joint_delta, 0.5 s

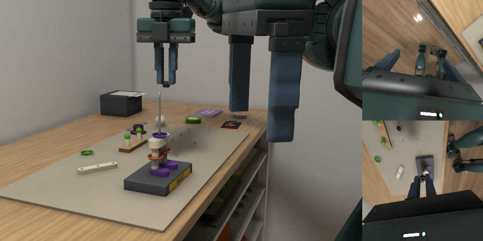R joints 97 62 -79 116 -79 104 -11, 391 -265 1060, 1 0 -100, -92 39 0, 14. L joints 105 51 -81 123 -70 102 -106, 348 182 1085, 0 0 -100, 0 -100 0, 110. Torso joints 392. Base. Camera 471 535 1165, -13 -96 -24, -99 14 0

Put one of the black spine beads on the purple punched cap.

R528397492450516505567495 L500500500500500499500500
